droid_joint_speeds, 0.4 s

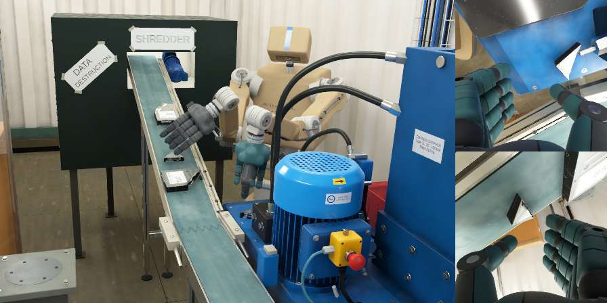R joints 61 -6 87 -48 -106 -29, 719 -208 212, 52 -59 -62, 84 49 25, 48, tips 0 -39 181, 43 35 184, 14 35 184, -14 35 184, -43 35 184. L joints 76 11 45 -155 111 37, 721 114 93, -3 -14 -99, 94 33 -7, 67, tips 0 48 180, 43 -45 184, 14 -45 184, -14 -45 184, -43 -45 184. Torso joints 305. Camera 2260 835 742, -85 -44 -29, -47 88 3

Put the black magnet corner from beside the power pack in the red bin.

[0.00, 0.00, 0.00, 0.00, 0.00, 0.00, 0.69, 0.000, 0.000, 0.000, 0.000, 0.000, 0.000, 0.000, 0.000, 0.000, 0.000, 0.000, 0.000, 0.000, 0.000, 0.000, 0.37, 0.11, -0.55, -0.17, -0.20, -0.61, 0.56, 0.000, 0.000, 0.000, 0.000, 0.000, 0.000, 0.000, 0.000, 0.000, 0.000, 0.000, 0.000, 0.000, 0.000, 0.000, 0.000]
